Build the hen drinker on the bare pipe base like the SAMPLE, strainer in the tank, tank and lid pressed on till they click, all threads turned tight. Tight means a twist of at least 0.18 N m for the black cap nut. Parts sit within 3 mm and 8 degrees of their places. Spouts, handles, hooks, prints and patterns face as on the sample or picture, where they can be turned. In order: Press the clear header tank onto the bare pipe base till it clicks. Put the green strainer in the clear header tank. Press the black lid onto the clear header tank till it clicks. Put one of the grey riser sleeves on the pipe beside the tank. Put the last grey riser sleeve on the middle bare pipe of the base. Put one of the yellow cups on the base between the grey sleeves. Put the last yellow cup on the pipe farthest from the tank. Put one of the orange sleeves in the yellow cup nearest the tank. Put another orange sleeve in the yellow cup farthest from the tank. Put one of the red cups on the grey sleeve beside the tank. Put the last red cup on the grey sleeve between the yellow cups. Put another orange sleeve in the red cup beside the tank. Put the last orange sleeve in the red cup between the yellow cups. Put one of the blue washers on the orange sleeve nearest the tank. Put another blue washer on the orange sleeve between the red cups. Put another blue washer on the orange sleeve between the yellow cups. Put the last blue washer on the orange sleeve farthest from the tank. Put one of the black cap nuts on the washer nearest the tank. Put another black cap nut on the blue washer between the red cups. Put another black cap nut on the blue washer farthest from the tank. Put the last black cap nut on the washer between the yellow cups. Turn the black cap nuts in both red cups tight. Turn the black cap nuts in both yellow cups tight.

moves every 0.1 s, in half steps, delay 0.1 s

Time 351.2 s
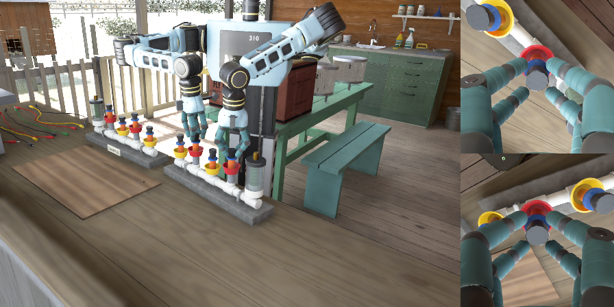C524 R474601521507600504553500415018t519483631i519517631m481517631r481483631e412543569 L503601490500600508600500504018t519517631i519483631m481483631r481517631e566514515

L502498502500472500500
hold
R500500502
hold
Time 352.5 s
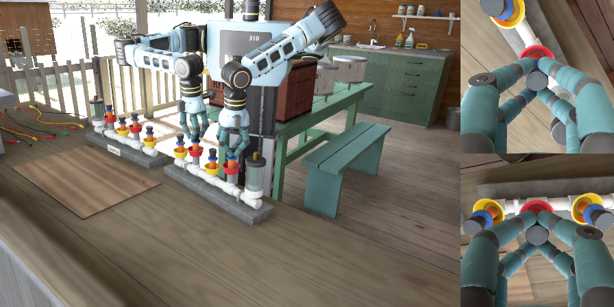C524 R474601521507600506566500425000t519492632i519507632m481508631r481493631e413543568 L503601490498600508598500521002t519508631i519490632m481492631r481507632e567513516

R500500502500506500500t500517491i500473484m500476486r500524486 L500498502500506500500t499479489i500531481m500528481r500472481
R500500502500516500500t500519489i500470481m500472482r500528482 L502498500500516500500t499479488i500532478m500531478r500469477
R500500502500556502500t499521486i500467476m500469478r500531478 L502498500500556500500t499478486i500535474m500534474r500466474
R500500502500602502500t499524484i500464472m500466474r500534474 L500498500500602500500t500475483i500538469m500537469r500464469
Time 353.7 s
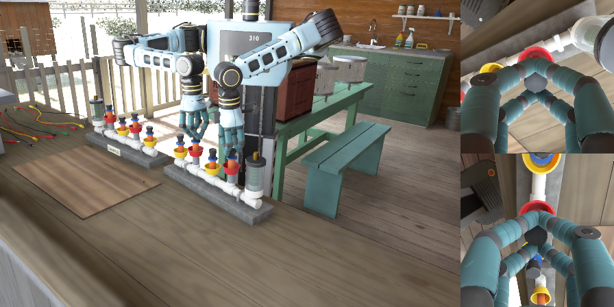C524 R474601521505600493419500442000t519496630i519505631m481505630r481496630e410543571 L503601490508600501511500401000t519503629i519494630m481495630r481504630e566518514

R504498503498664502500 L504498503500664500500
R504498503498664502500 L504498503500666500500
R504500501498664502500 L504498503500666502500e525504497
R504500501500666500500 L505498503500666502500
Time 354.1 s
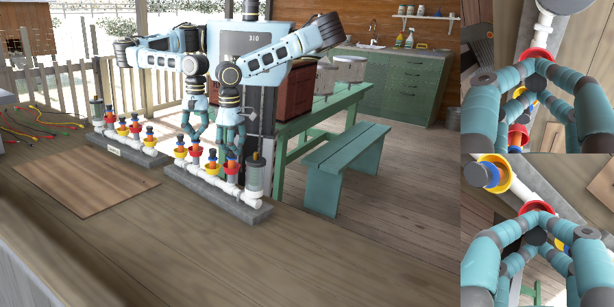C524 R474601521499600492401500516000t519496630i519505631m481505630r481496630e412545569 L503601490507600495438500422000t519503629i519494630m481495630r481504630e568519513

R502498498500666500500 L506498501500664502500
R502498498500666502500t499528479 L506498501498664500500
R502500498500664502500 L504500499498664500500
R502500498500664502500 L504500499500664500500
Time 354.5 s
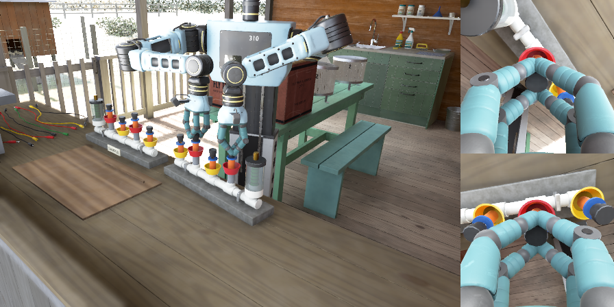C524 R474601521493600496451500587000t519496629i519505631m481505630r481496630e415547567 L503601490500600492400500500000t519503629i519494630m481495630r481504630e573521513

R500500498500664502500 L504500499500664500500
R500500498500666502500 L504500499500664502500e521522496
R498500498500666502500 L502498498500664502500
R498498500500666502500 L502500498500664502500
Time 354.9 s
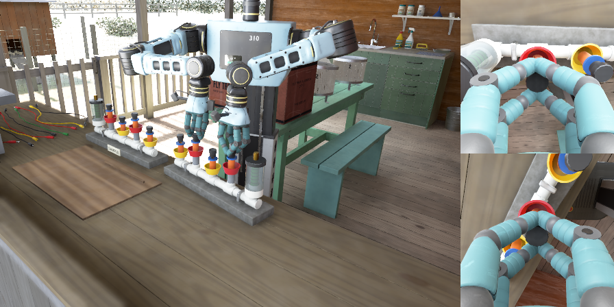C524 R474601521493600504548500588000t519496629i519505631m481505630r481496630e418551566 L503601490493600496447500585000t519503629i519494630m481495630r481504630e578525512

R498498500500664500500 L502498498500664500500
R498500500500656500500 L502500498500658500500e493520496
R498500502500614500500 L502498500500616500500
R498498502500568500500
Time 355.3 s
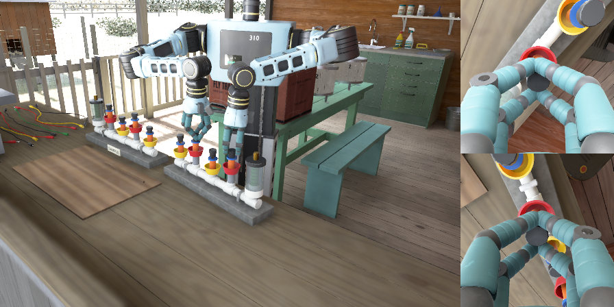C524 R474601521498600508598500520000t519496629i519505631m481505630r481496630e417554567 L503601490492600502531500595000t520503629i519494630m481495630r481504630e578528512

hold
hold
hold
hold
